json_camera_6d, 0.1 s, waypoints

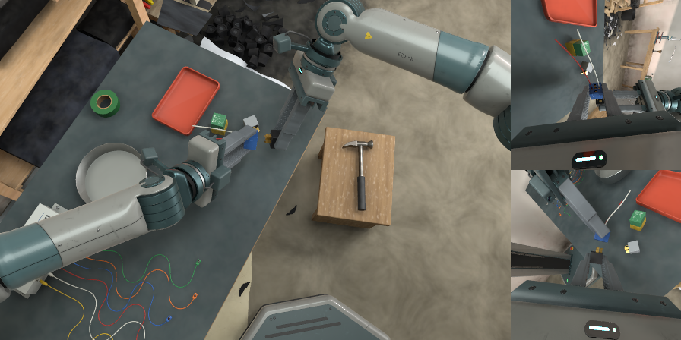R 51 -65 843, -35 72 60, -12 -67 74, 27. L -17 -62 838, 52 -44 73, 17 -79 -59, 29. Camera 880, 1 -29 -96
{"right": {"position": [0.051, -0.065, 0.843], "rotation": [-0.928, -0.189, -0.320, -0.118, -0.666, 0.736], "gripper": 0.027}, "left": {"position": [-0.017, -0.062, 0.838], "rotation": [-0.834, -0.438, 0.336, 0.174, -0.787, -0.592], "gripper": 0.029}}

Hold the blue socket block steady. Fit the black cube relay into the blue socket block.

{"right": {"position": [0.041, -0.066, 0.841], "rotation": [-0.920, -0.296, -0.258, -0.007, -0.645, 0.764], "gripper": 0.000}, "left": {"position": [-0.017, -0.065, 0.833], "rotation": [-0.829, -0.465, 0.310, 0.185, -0.751, -0.633], "gripper": 0.000}}
